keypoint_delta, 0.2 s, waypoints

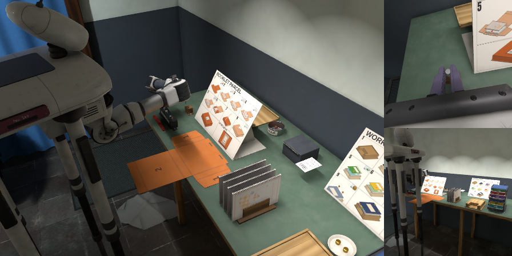R -95 898 1590, 72 61 33, 43 -1 -90, 11. Base. Camera 1808, -3 57 82, 100 6 0

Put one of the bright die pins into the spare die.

R467499474505500489496500508 B500500500
